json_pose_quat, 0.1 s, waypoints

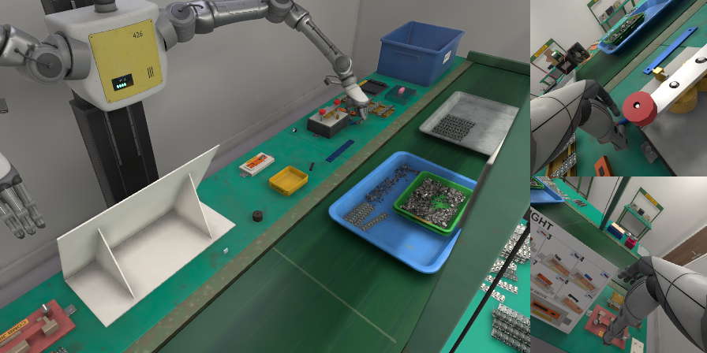R 493 -500 1050, 0 0 -100, 100 0 0, 104, tips 9 -10 133, 25 112 135, 7 113 135, -11 113 131. L 594 670 771, 3 -1 -100, -98 18 -3, 10, tips 17 -32 123, 18 -69 124, 7 -47 80, -11 -43 71. Base. Camera 1193 -588 1552, -51 59 -62, 76 65 0
{"right": {"position": [0.493, -0.500, 1.050], "rotation": [0.001, -0.707, -0.707, 0.000], "gripper": 0.104, "thumb": [0.009, -0.010, 0.133], "index": [0.025, 0.112, 0.135], "middle": [0.007, 0.113, 0.135], "ring": [-0.011, 0.113, 0.131]}, "left": {"position": [0.594, 0.670, 0.771], "rotation": [0.010, -0.638, 0.770, -0.013], "gripper": 0.010, "thumb": [0.017, -0.032, 0.123], "index": [0.018, -0.069, 0.124], "middle": [0.007, -0.047, 0.080], "ring": [-0.011, -0.043, 0.071]}, "base": [0.000, 0.000, 0.000]}

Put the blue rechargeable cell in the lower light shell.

{"right": {"position": [0.494, -0.500, 1.050]}, "left": {"position": [0.593, 0.670, 0.768], "gripper": 0.009, "thumb": [0.017, -0.033, 0.122], "index": [0.018, -0.068, 0.124]}}
